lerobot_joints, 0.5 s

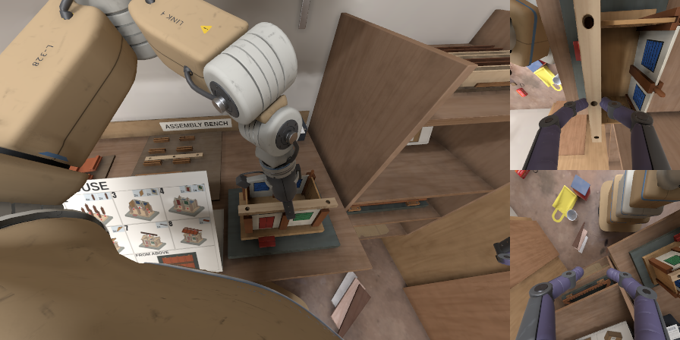R joints 145 45 -112 126 -84 41 76, 293 -296 287, -1 0 -100, 1 100 0, 34, tips 0 -25 146, 0 25 147. L joints 116 11 -98 123 -64 7 55, 304 44 181, 12 -22 -97, 87 50 -1, 15, tips 0 15 145, 0 -17 146. Torso joints 535. Base. Head 25 50. Camera 89 31 550, 58 27 -77, 42 -91 0
{"right_j1.pos": 144.9, "right_j2.pos": 44.7, "right_j3.pos": -111.7, "right_j4.pos": 125.7, "right_j5.pos": -83.8, "right_j6.pos": 40.9, "right_j7.pos": 76.3, "right_grip.pos": 27, "right_thumb_x.pos": 0.0, "right_thumb_y.pos": -25.3, "right_thumb_z.pos": 146.2, "right_index_x.pos": 0.0, "right_index_y.pos": 25.5, "right_index_z.pos": 146.7, "left_j1.pos": 116.1, "left_j2.pos": 11.2, "left_j3.pos": -98.2, "left_j4.pos": 123.2, "left_j5.pos": -64.4, "left_j6.pos": 7.2, "left_j7.pos": 55.1, "left_grip.pos": 12, "left_thumb_x.pos": 0.0, "left_thumb_y.pos": 14.8, "left_thumb_z.pos": 145.1, "left_index_x.pos": 0.0, "left_index_y.pos": -16.9, "left_index_z.pos": 145.7, "t1.pos": 535.4, "forward.pos": 0.0, "left.pos": 0.0, "turn_left.pos": 0.0, "pan.pos": 24.9, "tilt.pos": 50.0}

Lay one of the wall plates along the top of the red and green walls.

{"right_j1.pos": 144.9, "right_j2.pos": 44.7, "right_j3.pos": -111.7, "right_j4.pos": 125.7, "right_j5.pos": -83.8, "right_j6.pos": 40.9, "right_j7.pos": 76.2, "right_grip.pos": 27, "right_thumb_x.pos": 0.0, "right_thumb_y.pos": -25.6, "right_thumb_z.pos": 146.2, "right_index_x.pos": 0.0, "right_index_y.pos": 25.4, "right_index_z.pos": 146.7, "left_j1.pos": 113.4, "left_j2.pos": 10.7, "left_j3.pos": -99.8, "left_j4.pos": 123.5, "left_j5.pos": -63.7, "left_j6.pos": 3.4, "left_j7.pos": 54.8, "left_grip.pos": 0, "left_thumb_x.pos": 0.0, "left_thumb_y.pos": -10.4, "left_thumb_z.pos": 131.5, "left_index_x.pos": 0.0, "left_index_y.pos": 21.2, "left_index_z.pos": 123.2, "t1.pos": 535.4, "forward.pos": 0.0, "left.pos": 0.0, "turn_left.pos": 0.0, "pan.pos": 24.8, "tilt.pos": 50.0}
